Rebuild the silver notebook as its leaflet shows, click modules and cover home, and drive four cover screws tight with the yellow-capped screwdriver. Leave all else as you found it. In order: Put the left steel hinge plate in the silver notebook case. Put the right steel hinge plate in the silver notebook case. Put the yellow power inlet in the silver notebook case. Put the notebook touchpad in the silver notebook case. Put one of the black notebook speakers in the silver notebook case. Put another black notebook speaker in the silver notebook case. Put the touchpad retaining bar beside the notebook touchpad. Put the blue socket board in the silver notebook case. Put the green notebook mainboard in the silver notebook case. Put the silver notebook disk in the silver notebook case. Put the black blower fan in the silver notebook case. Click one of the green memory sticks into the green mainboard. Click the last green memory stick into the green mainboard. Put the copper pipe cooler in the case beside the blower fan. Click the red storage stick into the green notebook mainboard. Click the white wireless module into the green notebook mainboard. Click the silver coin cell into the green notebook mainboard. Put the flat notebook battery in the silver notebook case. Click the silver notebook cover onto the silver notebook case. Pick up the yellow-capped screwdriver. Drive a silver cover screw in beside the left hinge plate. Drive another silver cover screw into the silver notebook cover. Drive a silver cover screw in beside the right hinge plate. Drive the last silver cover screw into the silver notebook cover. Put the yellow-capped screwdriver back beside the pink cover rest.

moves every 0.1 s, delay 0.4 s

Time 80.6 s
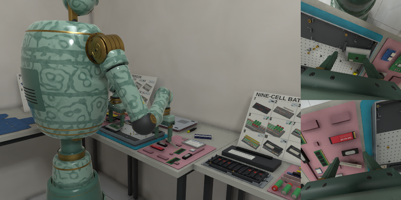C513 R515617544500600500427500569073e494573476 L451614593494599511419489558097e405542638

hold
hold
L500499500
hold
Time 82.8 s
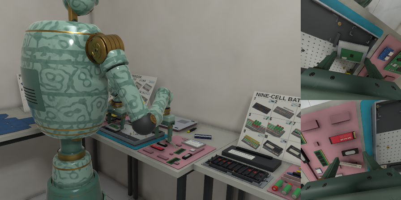C513 R515617544500600500427500569073e494573476 L449620598489598515417483552083e405544638

hold
L500500500
hold
hold
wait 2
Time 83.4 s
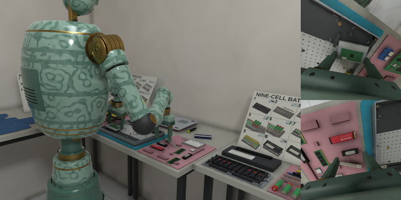C513 R515617544500600500427500569073e494573476 L449620598490598515416483552083e405544638

L500491499
L502483496
L507484487498503499500
L513490475495507498500
L519495464493510497500
L523498456491511496500
L523500457491511496500
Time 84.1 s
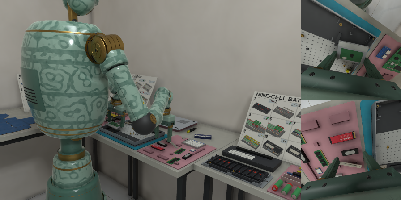C513 R515617544500600500427500569073e494573476 L451614595491599514418485555083e407541638

L520501462492510496500
L513506474495507497500
L506510487498503498500
L502508495499501499500
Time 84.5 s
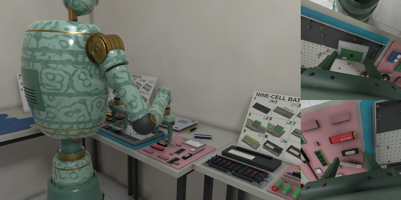C513 R515617544500600500427500569073e494573476 L460614577497600503427496569083e414545631

hold
hold
hold
hold
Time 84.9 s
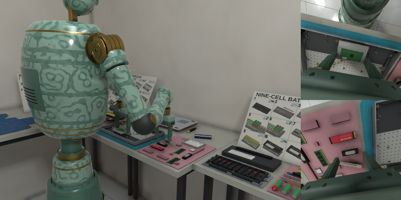C513 R515617544500600500427500569073e494573476 L463617572499600500430500572083e417548626

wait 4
L500504500
L500508500500500499500
L500509500
L500508500
L500506500
L500504500
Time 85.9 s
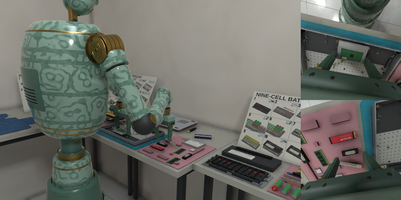C513 R515617544500600500427500569073e494573476 L463618572500600499431500572083e416549626

hold
L499501500
hold
hold
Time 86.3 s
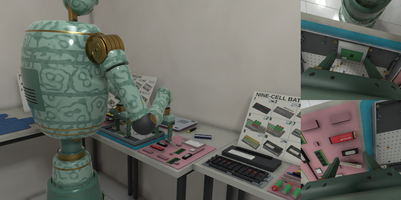C513 R515617544500600500427500569073e494573476 L463621572500600499431501572083e415551625

L499501500500500500510
L499501500500500500504
hold
hold
hold
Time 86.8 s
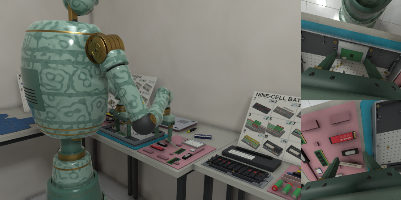C513 R515617544500600500427500569073e494573476 L463621572501600499431501572092e415551625

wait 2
R500507500500501500490 L500490500
R500513499500502500500 L498480501500501500497e501492506
R500514499 L493477506500507500500e497490511
R500510499 L485482512500514501494
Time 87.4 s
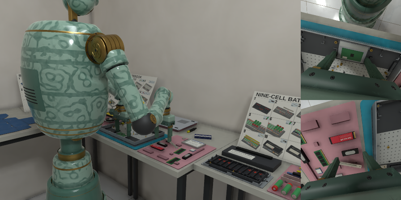C513 R515617544500600500427500569073e494573476 L463621572501600499431501572087e415551625

R500505500501500499500 L476490521500524500500
R500501500501500499460 L467497529500532500493
R499499500500500500460 L461500533501537500500
R499499500500500500490 L460500534501539501493
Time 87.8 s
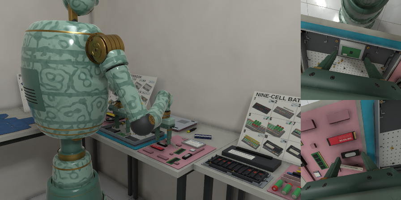C513 R516622544499600500429500570063e492574476 L461614574501600499436501577078e414547630

R500500500500500500490 L459500535501540501500
R500500500500500500490 L459500536501540500493
L459500535501540500500
L459500534501539501494
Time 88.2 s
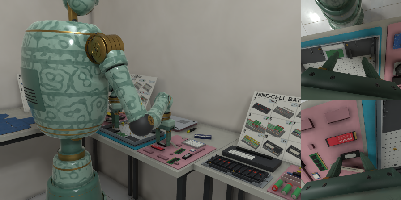C513 R515622544500600500429500570055e492574476 L445612588500600499485501599064e398543641

L462500532501537501500
L467501529501534501500
L477507520500523501500
L488511511500511500500
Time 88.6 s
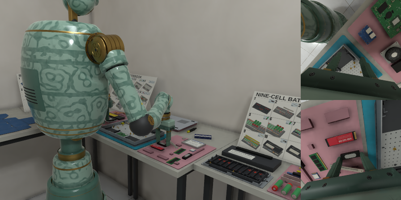C513 R515622544500600500429500570055e492574476 L428612603501600500541500591051e376537649

L495508504500504500500
L498503501
hold
hold
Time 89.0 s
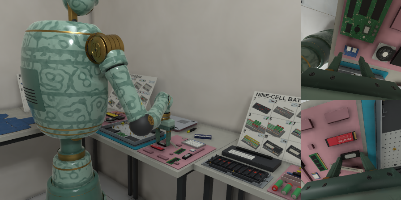C513 R515622544500600500429500570055e492574476 L418615612500600500570500571051e363533650

R500489500
R498479501
R488474507
R476476513
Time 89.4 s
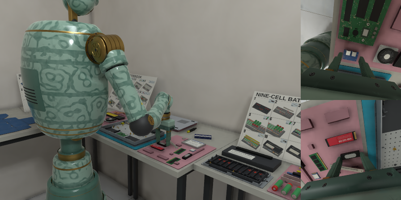C513 R515622544500600500429500570055e492574476 L418616612500600500571500571051e362533650

R464485520e496506519
R455494525e491509524
R452499527500501500500e496505525
R452499528e504500526
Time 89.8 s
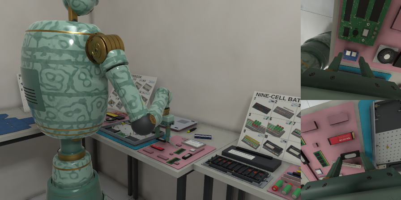C513 R511613547500600500429500570055e494574478 L418616612500600500571500571051e362533650

R452500527e502500528
R451500527e499500532
R451500527e496500534
R451500527e494499537
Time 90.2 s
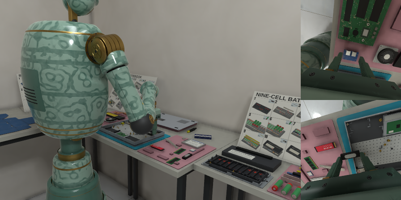C513 R494611557501600500429501571055e493576488 L418616612500600500571500571051e362533650

R452500527e491499537
R452499527
R451499527
R451500526500501501500
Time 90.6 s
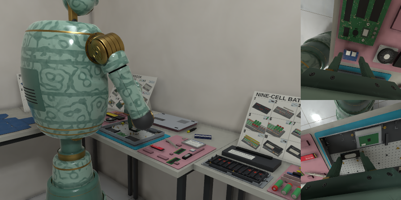C513 R471612570501600500429501571055e491576503 L418616612500600500571500571051e362533650

R454500525
R460500522
R472505515
R485510508
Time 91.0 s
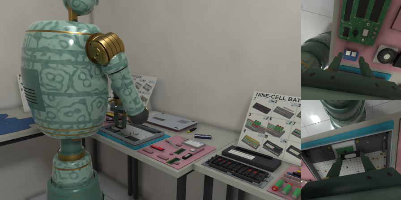C513 R451612581501600499430501571055e482575519 L418616612500600500571500571051e362533650

R494509503
hold
hold
hold
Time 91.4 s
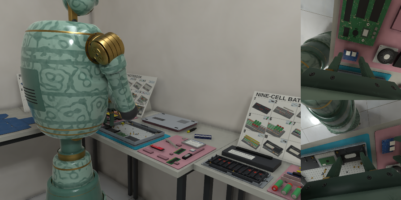C513 R439614588501600499430501571055e473574527 L418616612500600500571500571051e362533650

hold
hold
hold
hold
hold
